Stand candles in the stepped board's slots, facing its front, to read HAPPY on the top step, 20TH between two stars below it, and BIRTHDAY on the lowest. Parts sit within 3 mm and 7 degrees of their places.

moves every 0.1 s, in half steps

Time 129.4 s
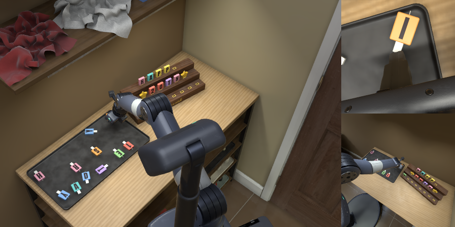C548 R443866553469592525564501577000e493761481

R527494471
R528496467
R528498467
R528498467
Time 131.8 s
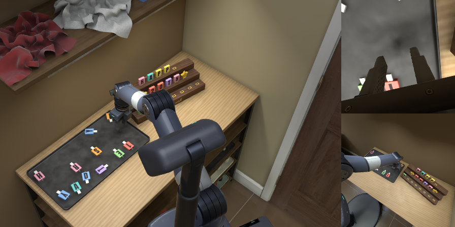C548 R453857540491600498561507579038e495753478

R492508506488502473500
R494512504493502477500
R497512503496502482500
R499512502496502486500
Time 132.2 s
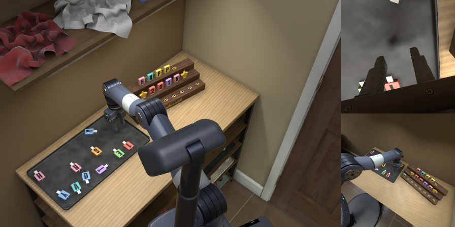C548 R451859542508599492563501578038e489766480

R500512500497502490500
R500508500
hold
hold
hold
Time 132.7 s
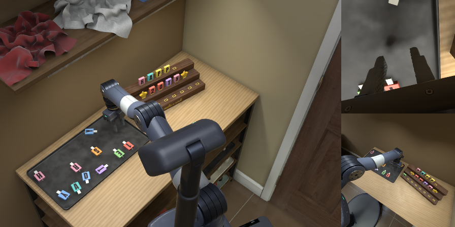C548 R451861542511599491564500577038e487771481

R503480499502494501500
R500460500503486503500
R497442501504476508500
R496430505505468510500
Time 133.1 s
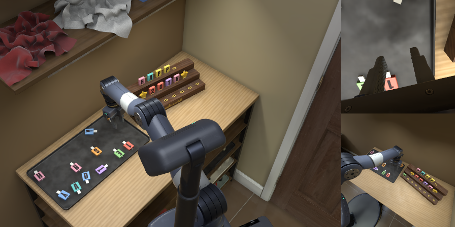C548 R450854542509599494555500583038e488765479

R494418511511458512500
R492414512513450513500
R492422512513448511500
R492438512514452509500
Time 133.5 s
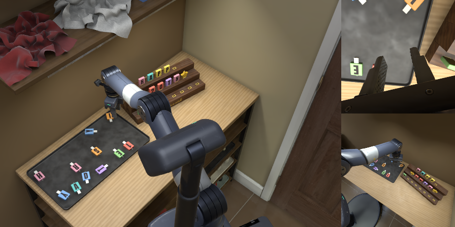C548 R449837545500600504523496597038e492751475

R492470510509464505500
R493496508505478504500
R497512503502490501500
R500510500500496500500
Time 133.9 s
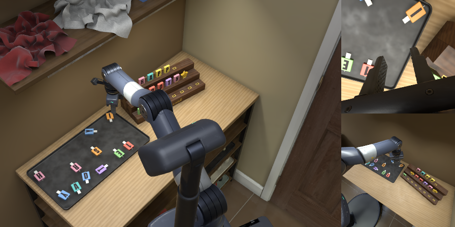C548 R447834547496600509505491600038e493749474

R503506499
hold
R503498499
hold
R501496498500498500500
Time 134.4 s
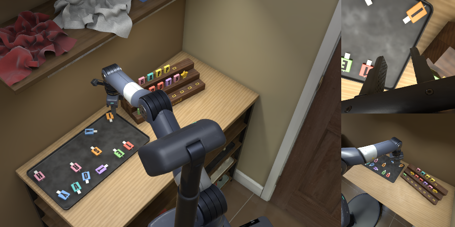C548 R447835547496600508504492600038e493750474

R500486500503484499500
R499478502507466498480
R496484505511448498500
R493498508512434496500
